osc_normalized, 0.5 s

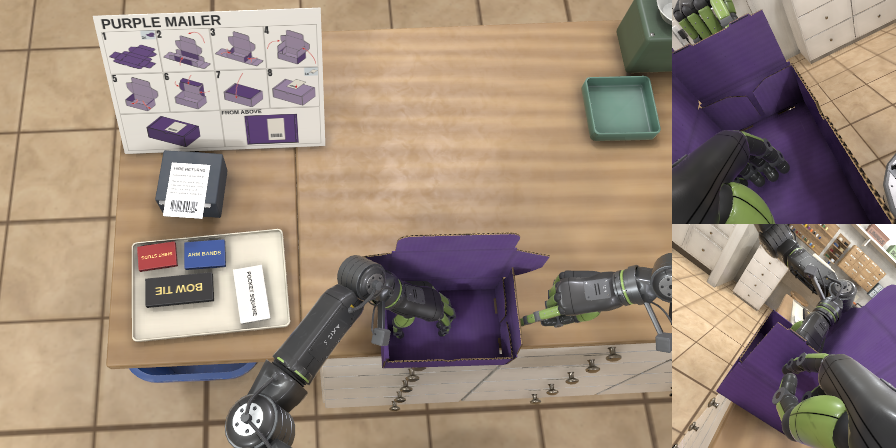R 463 -151 999, -1 26 -97, 5 97 26, 0, tips 33 78 95, 29 111 121, 5 40 64, -10 38 59, -22 37 54. L 470 78 919, -23 -5 -97, -4 100 -4, 62, tips 16 -8 124, 21 -85 126, 5 -85 125, -13 -87 121, -28 -88 109. Base. Camera 157 265 2286, 37 -3 -93, -7 -100 0

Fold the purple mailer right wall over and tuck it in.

[0.010, 0.014, 0.009, -0.012, 0.002, 0.007, 1.00, 0.000, 0.000, 0.000, 0.000, 0.000, 0.000, 0.000, 0.000, 0.000, 0.000, 0.000, 0.000, 0.000, 0.000, 0.000, -0.001, 0.000, 0.000, 0.000, 0.000, 0.000, 0.01, 0.000, 0.000, 0.000, 0.000, 0.000, 0.000, -0.002, -0.004, -0.006, 0.000, 0.007, 0.000, 0.000, 0.000, 0.000, 0.000, 0.000, 0.000]
